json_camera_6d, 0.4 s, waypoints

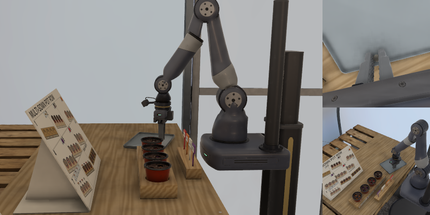R 1 124 1634, -3 98 18, 23 -17 96, 11. Base. Camera 447, 2 -98 -18
{"arm": {"position": [0.001, 0.124, 1.634], "rotation": [-0.974, -0.067, 0.218, 0.227, -0.170, 0.959], "gripper": 0.011}, "base": [0.000, 0.000, 0.000]}

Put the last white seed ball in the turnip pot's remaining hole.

{"arm": {"position": [-0.007, 0.064, 1.548], "rotation": [-0.869, -0.112, 0.483, 0.495, -0.146, 0.857], "gripper": 0.009}, "base": [0.000, 0.000, 0.000]}
